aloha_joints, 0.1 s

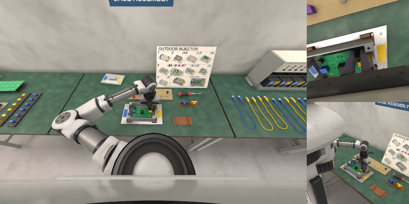R joints -69 79 96 129 -77 -93 -59, 610 23 41, 1 0 -100, -2 -100 0, 14. Torso joints 648. Base. Head 0 55. Camera 241 0 629, 57 0 -82, 0 -100 0
[-1.205, 1.371, 1.668, 2.247, -1.347, -1.619, -1.026, 0.12, 0.648, 0.000, 0.000, 0.000, 0.001, 0.960]

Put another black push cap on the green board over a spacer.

[-1.205, 1.369, 1.674, 2.244, -1.340, -1.616, -1.025, 0.22, 0.648, 0.000, 0.000, 0.000, -0.001, 0.959]
